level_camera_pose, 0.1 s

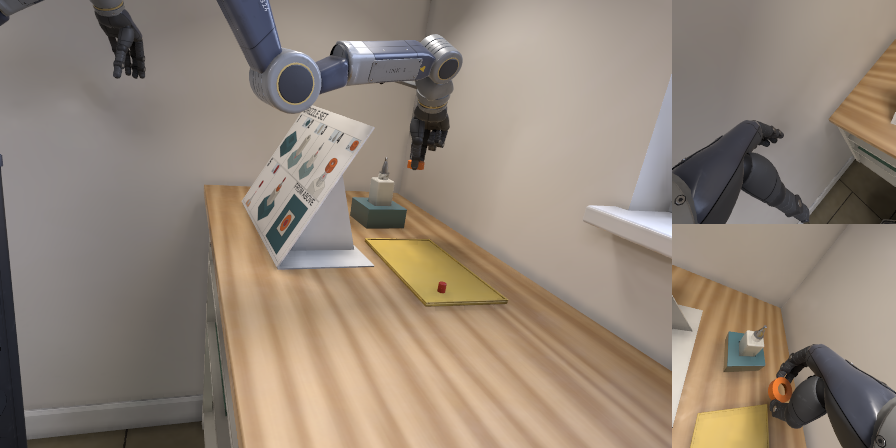R 194 160 1018, 0 100 0, 25 0 97, 29, tips 15 23 124, 23 68 125, 7 68 125, -10 42 56, -22 41 51. L -463 53 1115, 0 100 0, -1 0 -100, 96, tips 15 12 123, 21 -106 124, 4 -106 125, -13 -107 122, -28 -104 102. Base. Camera 1184, 4 30 95, 99 -12 0
R549540505500600500525500597029t500500500i500500500m500500500r500500500l500500500 L384513529500600500499500400096t500500500i500500500m500500500r500500500l500500500 B500500500

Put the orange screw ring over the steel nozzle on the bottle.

R544535515500600500511500599015t501511497i499494499m500495498l501500500
